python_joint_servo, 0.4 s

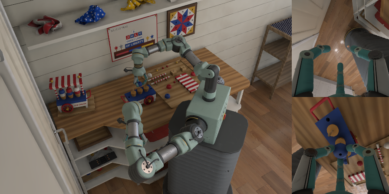R joints 114 31 -113 85 -99 98 -66, 557 -191 185, 1 1 -100, -9 -100 -1, 34, tips 0 -25 146, 22 13 146, -21 12 146. L joints 134 71 -99 128 -108 135 -54, 304 337 278, 0 0 -100, 42 -91 0, 60, tips 0 38 147, 33 -18 146, -33 -19 147. Torso joints 321. Base. Camera -163 1065 1395, 35 -64 -68, -90 -44 -4
right.servo_j([1.993, 0.546, -1.971, 1.483, -1.722, 1.705, -1.155])
right.gripper.move(0.034)
right.move_thumb(0.000, -0.025, 0.146)
right.move_index(0.022, 0.013, 0.146)
right.move_middle(-0.021, 0.012, 0.146)
left.servo_j([2.342, 1.243, -1.732, 2.241, -1.891, 2.350, -0.949])
left.gripper.move(0.060)
left.move_thumb(0.000, 0.038, 0.147)
left.move_index(0.033, -0.018, 0.146)
left.move_middle(-0.033, -0.019, 0.147)
torso.move(0.321)
base.move(0.000, 0.000, 0.000)

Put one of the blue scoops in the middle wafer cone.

right.servo_j([1.918, 0.560, -1.972, 1.517, -1.756, 1.627, -1.093])
right.gripper.move(0.019)
right.move_thumb(0.000, -0.014, 0.142)
right.move_index(0.008, 0.004, 0.139)
right.move_middle(-0.007, 0.004, 0.139)
left.move_thumb(0.000, 0.038, 0.146)
left.move_index(0.033, -0.019, 0.146)
left.move_middle(-0.033, -0.019, 0.146)
